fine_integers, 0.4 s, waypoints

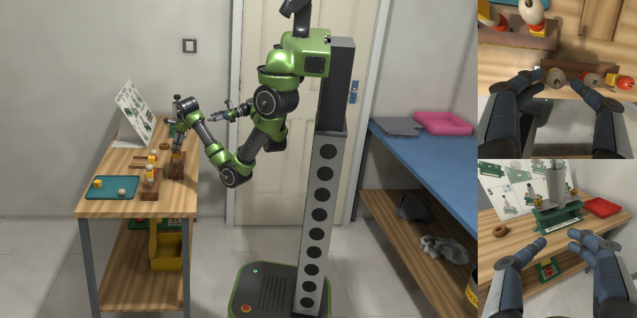R 502 -555 121, 93 -14 -34, -15 -99 0, 32, tips 0 -26 146, 12 24 147, -12 24 147. L 543 -65 148, 26 2 -96, 26 -96 5, 40, tips 0 29 145, 12 -28 147, -12 -28 146. Base. Camera -45 1581 904, 16 -89 -42, -98 -20 4
50238,-55516,12072,24991,-1836,17466,3213,0,-2558,14591,1151,2352,14689,-1152,2378,14662,54267,-6480,14832,30713,4136,4185,3951,0,2882,14527,1151,-2788,14660,-1151,-2770,14646,0,0,0

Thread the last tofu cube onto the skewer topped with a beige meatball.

50231,-55516,12079,24995,-1837,17461,3216,0,-2564,14587,1151,2362,14683,-1152,2388,14657,57377,-4309,20680,30748,3526,4617,3968,0,2891,14522,1152,-2801,14654,-1151,-2765,14637,0,-1,-3
